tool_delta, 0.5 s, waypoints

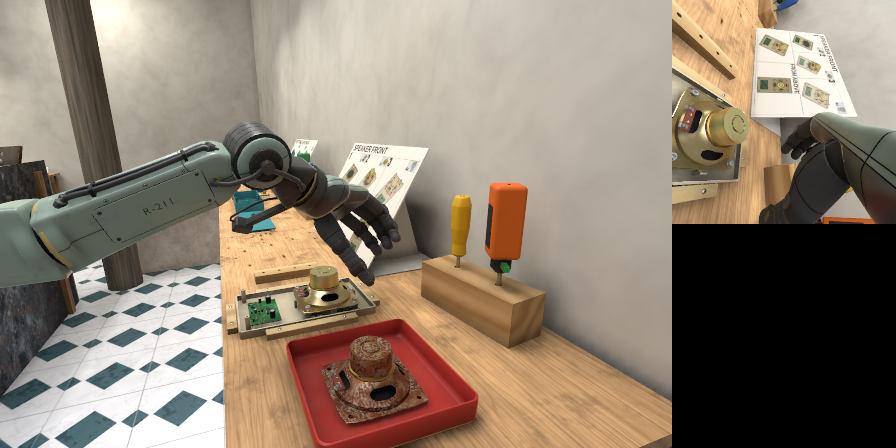R 53 210 553, 57 82 -5, 29 -14 95, 84, tips 19 5 149, 27 107 150, 5 110 150, -16 108 145. Base. Camera 310, -1 26 97, 100 4 0

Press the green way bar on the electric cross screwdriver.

R393499499471483481483t501510500i500492500m500491500r500491500 B501500500
